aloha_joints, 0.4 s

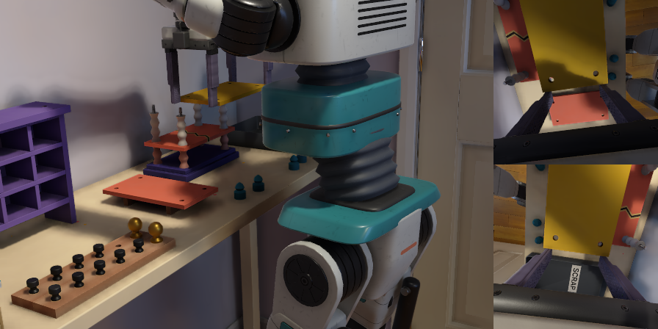R joints 108 49 -104 102 -79 87 131, 462 -239 211, 1 1 -100, 98 18 1, 94. L joints 112 13 -106 96 110 -77 -2, 417 9 211, 0 0 -100, -98 -18 0, 94. Torso joints 395. Base. Camera -673 1049 510, 64 -71 -29, -75 -66 -4
[1.954, 0.230, -1.858, 1.683, 1.925, -1.345, -0.034, 0.73, 1.886, 0.856, -1.822, 1.786, -1.374, 1.510, 2.294, 0.74, 0.395, 0.000, 0.000, 0.000]

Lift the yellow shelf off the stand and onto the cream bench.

[1.907, 0.208, -1.916, 1.825, 1.836, -1.218, 0.121, 0.73, 1.836, 0.953, -1.889, 1.967, -1.452, 1.406, 2.372, 0.74, 0.395, 0.000, 0.000, 0.000]
